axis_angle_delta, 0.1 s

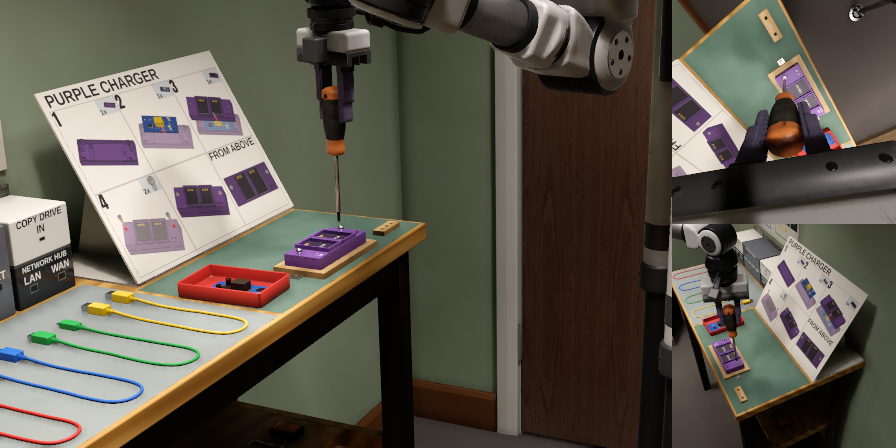R 590 -73 205, 0 0 -100, -78 62 0, 32. Camera 292 1515 518, 18 -94 -29, -98 -18 -5

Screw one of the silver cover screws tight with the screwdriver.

position: 0.2 0.0 0.0; rotation: 0.00 0.02 1.00 31.0; gripper: 2.2
